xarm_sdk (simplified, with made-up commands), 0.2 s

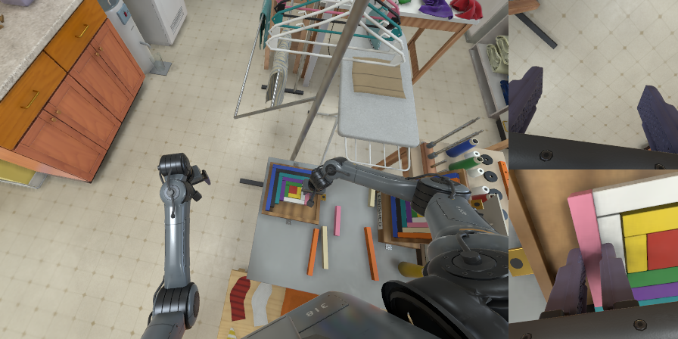R 326 -362 928, 0 0 -100, 57 82 0, 18. L 501 99 1129, 0 0 -100, 0 100 0, 94. Base. Camera 211 -23 1863, 33 -15 -93, -41 -91 0
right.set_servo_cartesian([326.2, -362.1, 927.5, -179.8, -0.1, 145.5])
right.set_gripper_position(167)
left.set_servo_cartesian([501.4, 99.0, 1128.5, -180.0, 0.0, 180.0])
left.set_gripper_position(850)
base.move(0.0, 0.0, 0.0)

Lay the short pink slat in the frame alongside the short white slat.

right.set_servo_cartesian([327.8, -360.6, 927.8, -180.0, 0.0, 145.5])
right.set_gripper_position(276)
left.set_servo_cartesian([501.8, 99.5, 1128.7, -180.0, 0.0, 180.0])
base.move(-0.2, -0.1, 0.0)
